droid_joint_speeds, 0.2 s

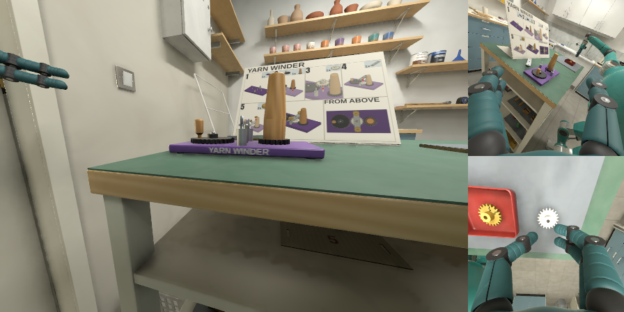R joints 113 128 -77 77 -75 104 -106, 310 -675 106, -2 0 -100, -10 -99 0, 26, tips 0 -22 145, 12 21 147, -12 21 146. L joints 28 53 48 114 -48 82 -110, 407 315 157, 33 -94 -7, -88 -33 33, 126, tips 0 75 145, 12 -74 147, -12 -74 147. Torso joints 337. Base. Camera 182 4 44, 98 4 -18, 4 -100 0

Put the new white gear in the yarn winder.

[-0.05, 0.05, -0.23, 0.10, 0.08, -0.27, -0.02, 0.80, 0.000, 0.000, 0.000, 0.000, 0.000, 0.000, 0.000, 0.000, 0.000, 0.00, 0.00, 0.00, -0.01, 0.00, 0.00, 0.00, 0.00, 0.000, 0.000, 0.000, 0.000, 0.000, 0.000, 0.000, 0.000, 0.000, 0.000, 0.000, 0.000, 0.00]
